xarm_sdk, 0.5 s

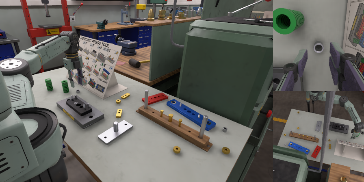R 609 534 63, 0 -1 -100, 100 -1 0, 38. Base. Camera 199 -308 485, 65 60 -47, 68 -73 2
arm.set_servo_cartesian([609.2, 533.5, 63.3, -179.9, 0.6, 89.6])
arm.set_gripper_position(267)
base.move(0.0, 0.0, 0.0)

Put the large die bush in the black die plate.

arm.set_servo_cartesian([609.3, 533.3, 52.5, -180.0, 0.2, 89.5])
base.move(0.1, 0.0, 0.0)
